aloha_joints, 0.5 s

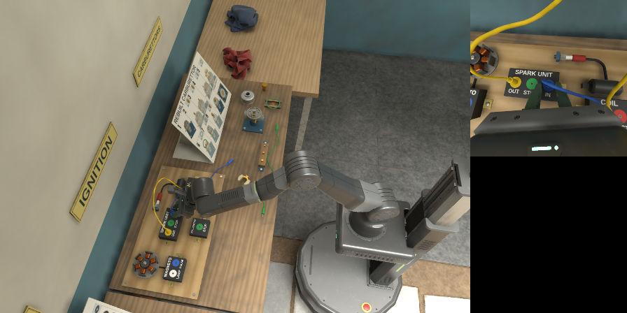R joints -16 56 56 -8 34 11, 828 114 72, 56 9 -82, 17 -98 1, 28. Torso joints 411. Base. Camera 454 674 1420, 12 -53 -84, -98 -18 -3
[-0.274, 0.976, 0.976, -0.138, 0.592, 0.184, 0.25, 0.411, 0.000, 0.000, 0.000]

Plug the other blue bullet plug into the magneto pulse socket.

[-0.322, 0.837, 1.187, -0.421, 0.590, 0.320, 0.25, 0.411, 0.000, 0.000, 0.000]
